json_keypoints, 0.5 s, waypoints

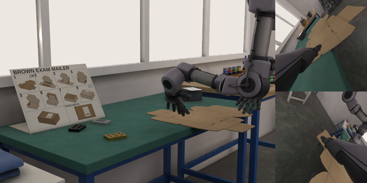R 246 -179 843, 28 -6 -96, -15 98 -10, 29, tips 56 104 75, 30 143 97, 5 153 102, -20 145 97, -44 120 89. L 423 234 839, 22 10 -97, -26 96 4, 27, tips 55 -104 74, 30 -140 101, 5 -153 102, -20 -144 98, -44 -120 88. Base. Camera -467 1494 1221, 65 -75 -16, -76 -65 0
{"right": {"points": [212.2, -171.5, 958.3, 249.2, -203.0, 845.8, 242.1, -154.5, 840.7], "thumb": [55.6, 103.9, 74.6], "index": [30.3, 143.0, 97.0], "middle": [5.0, 153.4, 101.9], "ring": [-20.1, 144.6, 97.4], "little": [-43.7, 119.6, 88.6]}, "left": {"points": [396.4, 222.1, 954.9, 417.0, 256.9, 839.4, 429.6, 211.2, 837.6], "thumb": [55.3, -104.2, 74.2], "index": [29.9, -140.1, 101.1], "middle": [5.0, -153.1, 101.7], "ring": [-20.1, -144.4, 97.5], "little": [-43.7, -119.7, 88.5]}, "base": [0.0, 0.0, 0.000]}

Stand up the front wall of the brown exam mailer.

{"right": {"points": [370.2, -141.1, 937.8, 378.4, -150.9, 816.1, 376.5, -102.5, 821.8], "thumb": [54.4, 104.1, 74.5], "index": [30.2, 142.3, 97.6], "middle": [5.0, 153.0, 102.3], "ring": [-20.5, 144.2, 97.6], "little": [-44.7, 122.5, 84.8]}, "left": {"points": [268.6, 291.4, 891.5, 287.8, 268.4, 772.9, 312.7, 233.2, 793.3], "thumb": [55.3, -104.5, 74.4], "index": [30.7, -142.9, 97.3], "middle": [5.0, -153.2, 101.6], "ring": [-20.5, -144.4, 97.5], "little": [-44.7, -122.6, 84.8]}}
